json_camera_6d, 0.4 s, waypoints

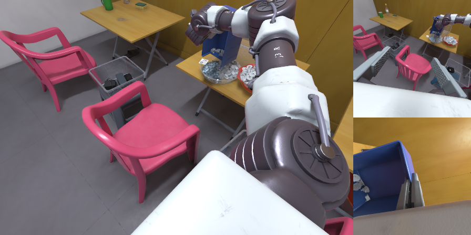R 204 -467 749, 56 -65 51, 0 -62 -78, 2. L -335 -28 231, 24 -48 85, 94 34 -7, 104. Camera 1116, 0 -62 -78
{"right": {"position": [0.204, -0.467, 0.749], "rotation": [-0.832, -0.434, 0.346, -0.004, -0.620, -0.785], "gripper": 0.002}, "left": {"position": [-0.335, -0.028, 0.231], "rotation": [0.255, -0.810, -0.528, 0.936, 0.343, -0.074], "gripper": 0.104}}

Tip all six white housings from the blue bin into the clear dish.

{"right": {"position": [0.181, -0.448, 0.746], "rotation": [-0.830, -0.407, 0.382, -0.109, -0.552, -0.826], "gripper": 0.000}, "left": {"position": [-0.335, -0.028, 0.231], "rotation": [0.254, -0.809, -0.530, 0.936, 0.343, -0.074], "gripper": 0.104}}
